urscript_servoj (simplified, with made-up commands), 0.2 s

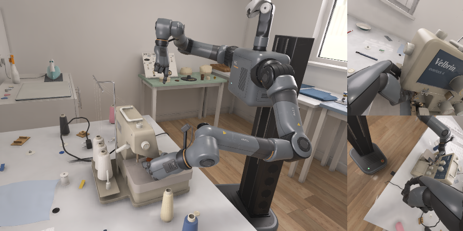R joints 83 52 -53 109 97 -101 -30, 520 -90 1073, 22 -52 -83, -16 82 -55, 0, tips 35 77 95, 30 110 121, 6 40 65, -13 38 60. L joints -4 44 12 103 73 -53 51, 576 398 860, 32 -80 -50, -84 -48 23, 6, tips 17 -30 123, 25 -60 125, 6 -45 64, -14 -43 57. Torso joints 594. Base. Camera 605 1051 1312, -14 -91 -38, -99 12 6
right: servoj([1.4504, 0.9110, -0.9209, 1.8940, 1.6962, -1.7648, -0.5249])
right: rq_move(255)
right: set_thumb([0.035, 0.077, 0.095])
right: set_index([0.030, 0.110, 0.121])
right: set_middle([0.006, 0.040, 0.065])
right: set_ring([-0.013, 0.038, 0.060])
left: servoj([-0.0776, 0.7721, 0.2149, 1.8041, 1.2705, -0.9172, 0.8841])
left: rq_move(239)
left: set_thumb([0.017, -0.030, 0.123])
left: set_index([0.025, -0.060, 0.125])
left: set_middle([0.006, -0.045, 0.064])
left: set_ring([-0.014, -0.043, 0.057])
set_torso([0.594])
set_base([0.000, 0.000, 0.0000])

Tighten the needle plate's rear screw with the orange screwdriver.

right: servoj([1.4499, 0.9136, -0.9191, 1.8967, 1.6977, -1.7650, -0.5244])
right: set_thumb([0.035, 0.077, 0.094])
right: set_index([0.029, 0.110, 0.121])
left: servoj([-0.0852, 0.7784, 0.2188, 1.8202, 1.2681, -0.9214, 0.8938])
left: rq_move(255)
left: set_thumb([0.021, -0.054, 0.115])
left: set_index([0.023, -0.037, 0.115])
left: set_ring([-0.013, -0.043, 0.057])
set_base([0.000, 0.000, 0.0001])
